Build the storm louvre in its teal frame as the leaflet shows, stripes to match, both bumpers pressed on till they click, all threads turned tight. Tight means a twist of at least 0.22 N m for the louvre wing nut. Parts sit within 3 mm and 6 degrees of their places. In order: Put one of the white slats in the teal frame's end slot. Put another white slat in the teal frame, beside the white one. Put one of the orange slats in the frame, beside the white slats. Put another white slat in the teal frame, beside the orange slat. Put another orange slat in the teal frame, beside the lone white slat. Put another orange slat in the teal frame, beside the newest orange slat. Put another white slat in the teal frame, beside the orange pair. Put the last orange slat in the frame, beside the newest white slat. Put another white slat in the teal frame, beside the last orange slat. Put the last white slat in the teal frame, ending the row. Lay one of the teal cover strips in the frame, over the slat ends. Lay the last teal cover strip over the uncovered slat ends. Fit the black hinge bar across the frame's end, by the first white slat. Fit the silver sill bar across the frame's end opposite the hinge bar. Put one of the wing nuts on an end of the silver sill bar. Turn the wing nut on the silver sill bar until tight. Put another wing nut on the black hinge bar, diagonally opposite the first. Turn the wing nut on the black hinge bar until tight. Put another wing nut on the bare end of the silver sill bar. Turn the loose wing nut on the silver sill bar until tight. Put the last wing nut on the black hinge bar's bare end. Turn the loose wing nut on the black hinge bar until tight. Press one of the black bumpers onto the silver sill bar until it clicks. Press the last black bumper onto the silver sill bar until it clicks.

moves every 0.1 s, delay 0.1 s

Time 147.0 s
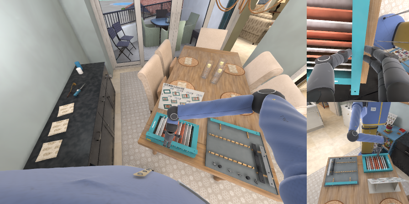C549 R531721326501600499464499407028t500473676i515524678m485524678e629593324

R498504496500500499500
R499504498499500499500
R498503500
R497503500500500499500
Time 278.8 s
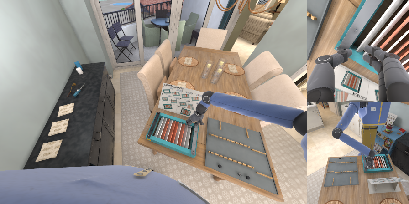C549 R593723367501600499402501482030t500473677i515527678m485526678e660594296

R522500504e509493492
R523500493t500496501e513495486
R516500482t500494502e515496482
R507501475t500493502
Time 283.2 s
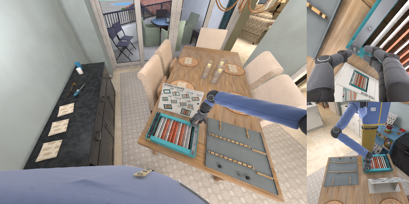C549 R602723369501600500402501482032t500472677i515527678m485526678e663593293

Rt500503500i500496500m500496500
R501500499t500506500i500495500m500495500
R502500499t500507499i500495500m500495500
R502500499t500507499i500495500m500495500
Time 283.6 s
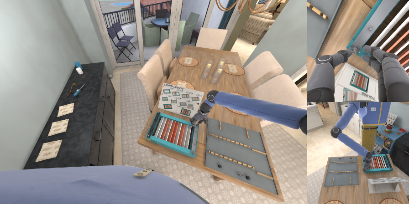C549 R603723369501600500402501482027t500473677i515523678m485522678e663593293

R502501499t500507499i500495500m500496500
R502500500t500504498i500498499m500498499
R501500500500504500500t500509497i500494498m500494498
R502500500500521500500t500513496i500491497m500491497
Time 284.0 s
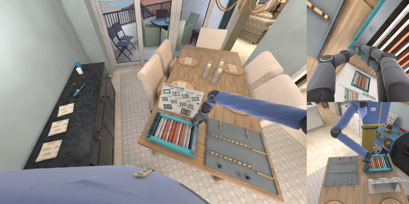C549 R604723369501600500402501482017t500479676i515518678m485518678e663592292

R503500499500538500500t500512496e502508493
R503500498501547500500t500509497
R502500498501547500500t500494503i500506503m500506503
R501501497500546500500t500491504i500508503m500507503e501511493
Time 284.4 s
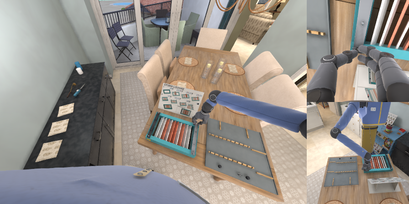C549 R606723369501600500406501535000t500489673i515511675m485510675e664596290

R501501497500545500500t500490504i500509503m500506502
R501502496500543500500t500490504i500507502
R501503495500542500500t500490503e502508493
R500503495500541500500e502496500
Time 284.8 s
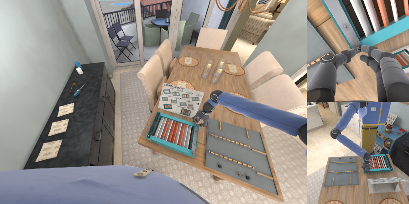C549 R607723369501600500446501584012t500483676i515517678m485517678e665601286

R499503495500539500500e502496500
R499503496500538500500t500492502e501503496
R499503496500536500500t500493502e501506495
R499503496500535500500e501497500
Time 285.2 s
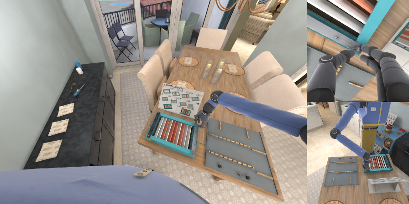C549 R607723367501600500499500600015t500480676i515518678m485517678e665600286

R499503496500532500500t500495502e502494501
R500503498500521499500t500501500i500501501e501498500
R502503498t500508497i500497499m500497499
Rt500512496i500495498m500495498
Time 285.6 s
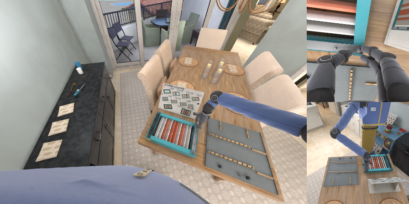C549 R606723367501600500533500594021t500474678i515519678m485517678e666599286

hold
Rt500511496i500494499m500497499
Rt500511496m500498499
hold
Ri500493498m500499500
hold
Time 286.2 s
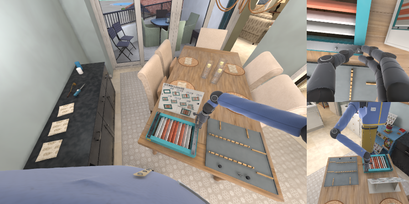C549 R606723367501600500533500594016t500477677i515519678m485512676e666599286

hold
R504502498500514499500
R503502497500526499500
R504503497500529499500
R505503496500526499500t500505499i500496499m500502501
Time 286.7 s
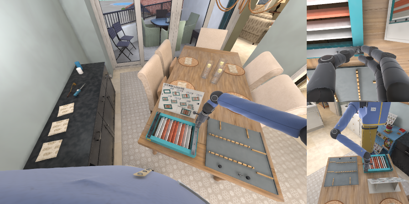C549 R606723367500600500554500584012t500480676i515518677m485511676e666601285

R506503494499517499500
Rm500501501
R505503494499502499500t500502500i500500501
Rt500501500i500501501
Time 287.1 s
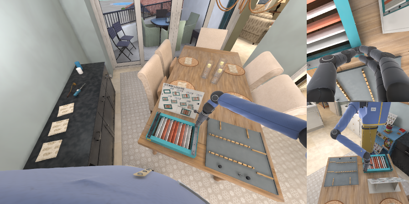C549 R606722367500600501568499573007t500483675i515513676m485513677e666603283

Rt500500501
R503502495t500499500m500501500
R501499497499500499500t500499500
R500495498500500500500i500501501e501494502
R500491499i500503501m500503500
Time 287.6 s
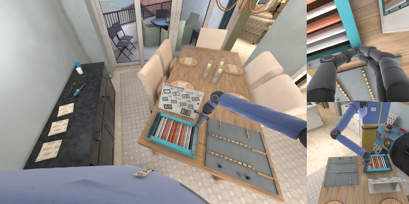C549 R605722367500600501568499573008t500483676i515514677m485513677e666603283

R501490499t500498501i500503501m500504501
Ri500503501
R499498500
R498500500i500501500
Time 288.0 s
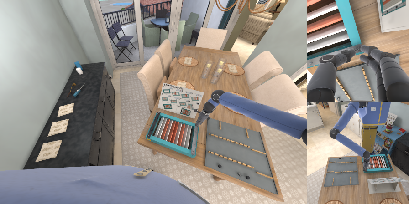C549 R605719367500600501568499573013t500481677i515517678m485517678e666601284

Ri500499500
hold
hold
R503500499499481499500
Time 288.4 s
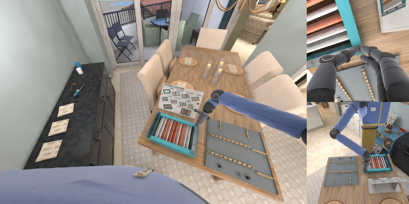C549 R605719367500600501569499573014t500481677i515517678m485517678e666601284

R506500500499462499500
R504500501499454500500i500501500e502485506
R501501502500452500500e501484508
R499502503500451500500
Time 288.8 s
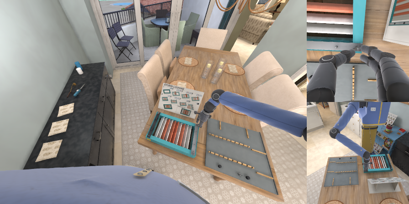C549 R607719367500600499531500595014t500481677i515517678m485517678e666598286

R498503503500454500500
R498504501500465500500
R498506500500478500500
R499508500500489500500
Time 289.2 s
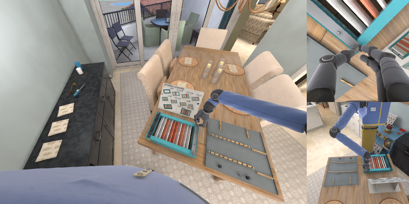C549 R607720368500600499467501595014t500481677i515518678m485517678e666594288

R499509500e498500503
R499507500500502499500
R499503500501506499500
R499502498501515500500
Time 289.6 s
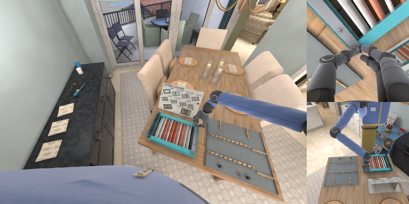C549 R607724368501600499459501591014t500481677i515518678m485517678e665594290

R500501497500527500500
R499500497500536500500
R499500496500541500500e501509493
R498500497500539500500e501507494
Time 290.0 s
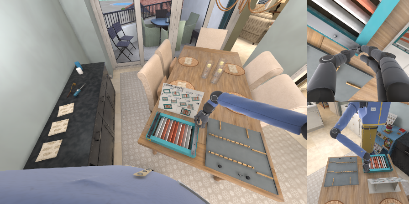C549 R607724368501600499494501600014t500481677i515518678m485517678e665598287

R497500497500534500500i500499500
R496500498500525500500t500501500
R496500499500516500500i500498499
R496500499500509500500i500497499
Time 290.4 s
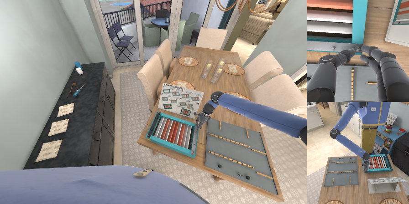C549 R607724367501600499540500592015t500481677i515519679m485517678e665601285

Rt500501499
R496500500500502500500i500494498
Ri500493498
R496500500500502500500
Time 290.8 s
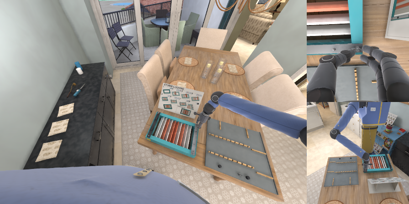C549 R607724366501600499547500588016t500481677i515521679m485517678e665602285

R495500499500508500500i500492498
R494500499500514500500
R494500499501512500500i500490497
Ri500489496
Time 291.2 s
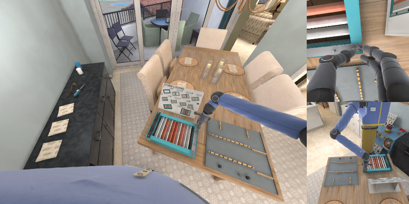C549 R608724366501600499556500583016t500481676i515522679m485517678e665603284

Ri500488496
Ri500487496
R493500501500498501500i500486495
R494500503500482501500e499493506
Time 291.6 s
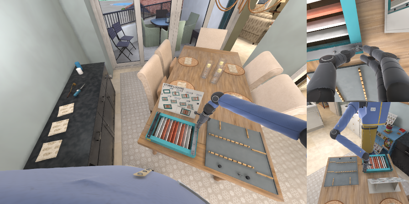C549 R608724366501600500559499581016t500481676i515522679m485517678e665603283

R494498504500464501500t500501500i500485495e499488509
R495492503500466500500i500484494e501486507
R496485501500479500500t500498500i500490496m500503500
R500478497500487500500t500488500i500507499m500512500
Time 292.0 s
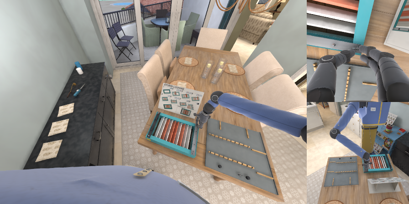C549 R607722367501600500523500597010t500481677i515509675m485517678e665600285

R503479491500488500500t500487500i500519503m500512500e510478497
R509486483500480500500t500491500i500519504e514470494
R513494475499469500500t500497500i500513503e516475487
R517499468499462500500e519481478
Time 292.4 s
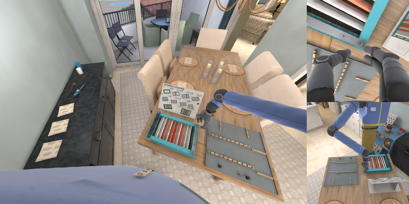C549 R610715362501600500497500600037t500468677i515526678m485529678e670591284

R518500465500458500500e520484473
R518501465500458500500e519487471
R518501466500458500500e518490469
R518501466499458500500e517494467
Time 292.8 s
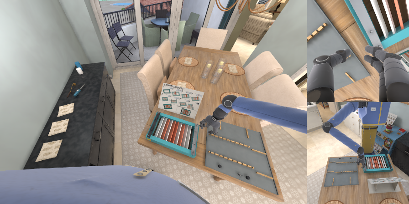C549 R618715348501600501440500580039t500468677i515530678m485530678e678584274

R518501466499458500500e517492466
R518501464500457500500e516489466
R518501465500457500500e515487467
R519501465500456500500e514487466
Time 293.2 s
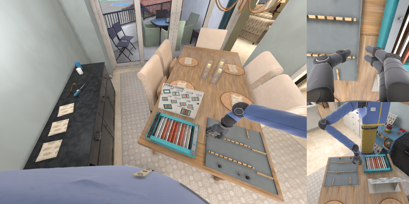C549 R626715333500600501404500529039t500468677i515530678m485530678e684580260

R519500465500457500500e512488466
R518501465500457499500e511488467
R518501465500457499500
R518501465500457500500
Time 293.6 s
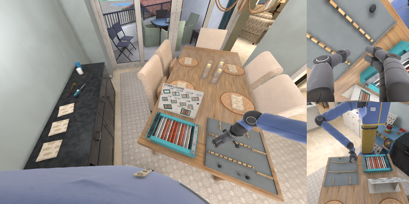C549 R634716318500600501406501465039t500468677i515530678m485530678e690575246

R519500464499457500500
R518501465500457500500e507488464
R517501467500459500500
R518501466500459499500
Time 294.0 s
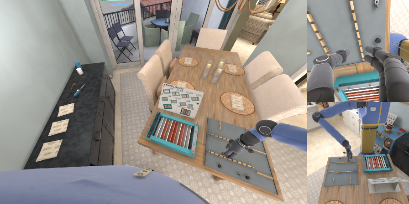C549 R642716304500600500445500417039t500468677i515530678m485530678e693571231

R518502466500458499500
R517504467500459500500
R517508467500459500500e502492466
R517512467500459499500
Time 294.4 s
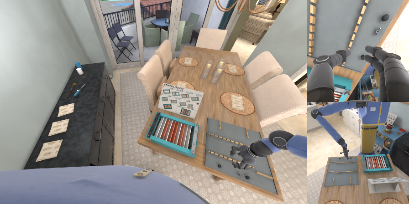C549 R650717290500600500503500400039t500468677i515530678m485530678e695568216

R517516468500460499500
R517521468500462499500
R515524471500465500500
R513524474500469500500
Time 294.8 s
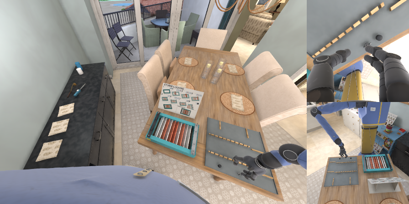C549 R658725276500600500557500418039t500468677i515530678m485530678e695567204

R510520481501476500500
R506514487501484499500e498505488
R502506493500492499500e499503491
hold
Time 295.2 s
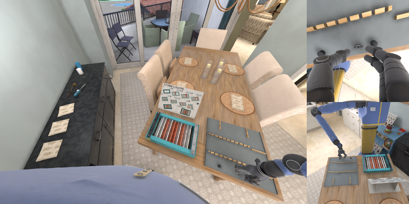C549 R662732269501600500580499440039t500468677i515530678m485530678e694570199

hold
hold
R499500500
hold
R499500501
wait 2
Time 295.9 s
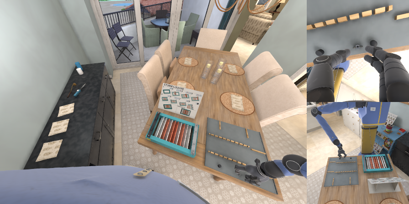C549 R662733269501600500580499441039t500468677i515530678m485530678e694570199

hold
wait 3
R499507500500501500500
R500514500
R499515500
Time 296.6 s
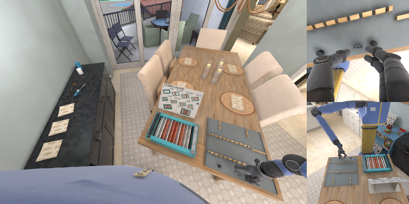C549 R662734269501600500580499440039t500468677i515530678m485530678e694571200

R499512499
R499508500
R499505499
hold
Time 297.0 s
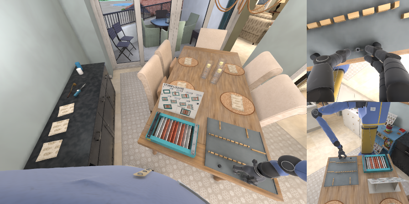C549 R662739269500600499580499440039t500468677i515530678m485530678e694573203

hold
Rt500505500i500496500m500496500
Ri500495500m500495500
Rt500506500i500495500
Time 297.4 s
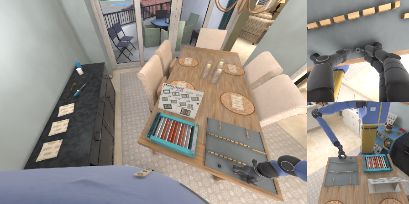C549 R662739270501600500580499440037t500469677i515528678m485529678e694573203

Rt500506500i500495500m500495500
Rt500506499i500495500m500495500
R500502498t500507499i500495500m500495500
Rt500502499i500500499m500495500
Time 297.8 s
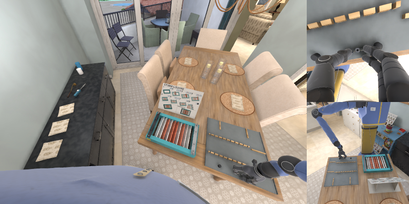C549 R662739270500600500580500440028t500472677i515524678m485523678e694573202

Rm500495500
Rm500495500
Rm500495500
Rt500501500i500500501m500494500
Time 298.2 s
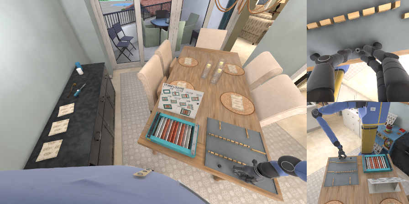C549 R663739270500600500580500440027t500472677i515525678m485518678e694573203

Rm500494500
Rm500494500
Ri500500499m500493499
Ri500500499m500492499
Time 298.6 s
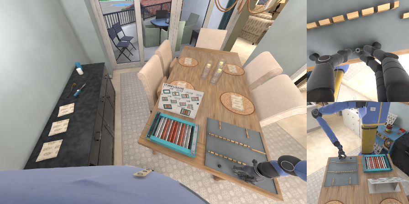C549 R663739269501600499580499440026t500472677i515525679m485516679e694573203

R497502500501501500500
Rm500492499
R497503500m500491498
Rt500504499i500498500m500494498
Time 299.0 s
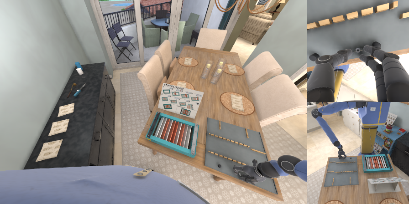C549 R663739269501600499580499439026t500472677i515526678m485515680e694573203

Rt500507498i500496499m500492497
Rt500506498
Ri500494499
Ri500495499
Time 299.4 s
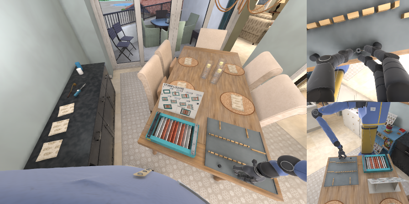C549 R662739269501600500580499439020t500475676i515526678m485509677e694573203

hold
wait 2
R498492499t500506499i500491498m500497499
R497482500t500509497i500488496m500495497
R490473503500503500500m500495498
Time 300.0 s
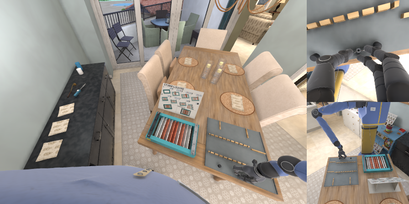C549 R662738269501600500579499439018t500476676i515526678m485507677e694573202

R480468508500506500500t500510497i500487497m500496499
R468468512500509500500t500509497
R460470517500511500500i500487496e502494515
R455476519499513500500i500486495
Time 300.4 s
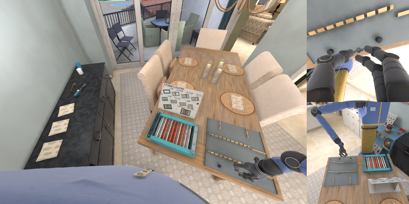C549 R655725273501600501574500433014t500477676i515526679m485502675e694570199

R453481520499514500500
R450487521499515500500
R449493520499515500500e499508547
R448497521500515501500e496509550
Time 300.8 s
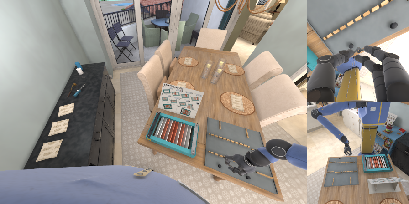C549 R635716281501600500559499419014t500477676i515526678m485501675e695571214

R448499521500515501500e492511553
R449500521500515500500
R449501521500515500500
R449501520500515500500
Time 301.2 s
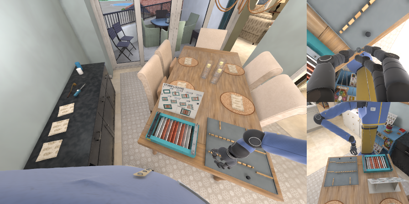C549 R614715290501600500540500408014t500477676i515526678m485501675e691576238

R448500521500515500500e480513558
R449500521499515500500e478511558
R448500521500515500500e474513556
R449500520500515500500e472513552
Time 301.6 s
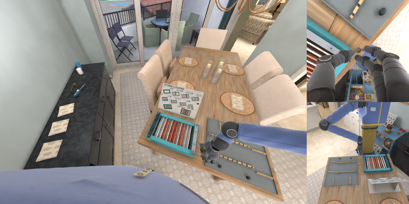C549 R592715300501600500518500402014t500477676i515526678m485501675e682583264

R448500521500515500500e469512552
R449500521500515500500e466511550
R449500521500515500500
R448500521500515500500
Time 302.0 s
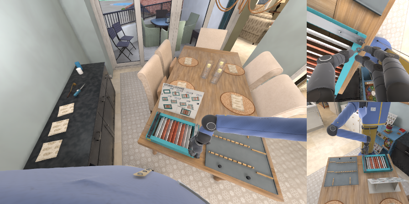C549 R571715308501600500496500400014t500477676i515526678m485501675e668590287

R450500521500515500500
R449500520500515500500e460508540
R449500521501515500500e455495545
R448500521501515500500e452488546
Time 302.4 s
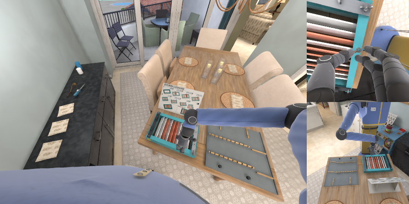C549 R550715318500600499473499404014t500477676i515526678m485501675e650595306

R448499521500515500500e449483545
R450500520500515500500e450483540
R449500521500515500500t500508498i500485496e452493532
R449500521500515500500e455503524
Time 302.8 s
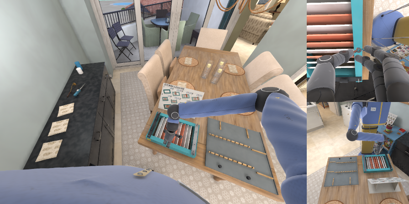C549 R529715327501600500452500412014t500477676i515526678m485501675e628590326

R448500521500515501500e452497524
R449500521501515500500e449487526
R451500520501514500500e452491521
R453500518500513500500
